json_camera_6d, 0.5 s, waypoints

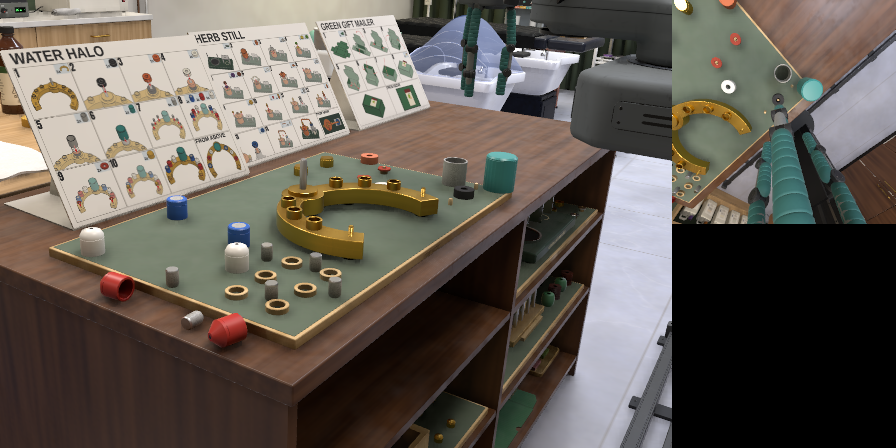R 252 -244 1267, -4 94 35, 56 -27 78, 62. Base. Camera 426, 4 -94 -35
{"arm": {"position": [0.252, -0.244, 1.267], "rotation": [-0.828, -0.228, 0.512, 0.559, -0.269, 0.784], "gripper": 0.062}, "base": [0.000, 0.000, 0.000]}

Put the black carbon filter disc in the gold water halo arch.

{"arm": {"position": [0.247, -0.126, 1.311], "rotation": [-0.829, -0.229, 0.511, 0.558, -0.271, 0.784], "gripper": 0.062}, "base": [0.000, 0.000, 0.000]}
